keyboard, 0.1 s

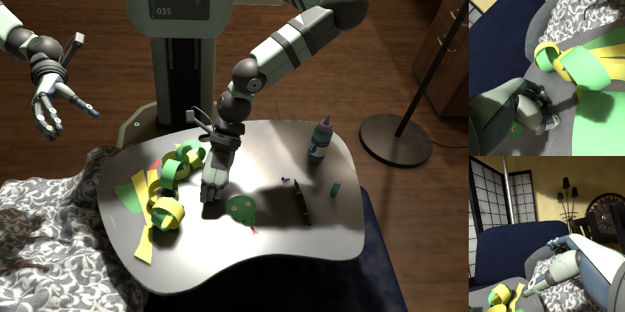R -253 538 535, 76 38 -53, -39 -39 -83, 81, tips 13 -10 103, 18 89 104, 3 90 105, -11 90 102. L -15 722 514, -17 98 -4, 10 6 99, 6, tips 15 -26 90, 15 -53 91, 5 -37 62, -9 -33 56. Camera 932, 5 75 65, 100 -7 0

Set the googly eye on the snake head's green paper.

L> f2
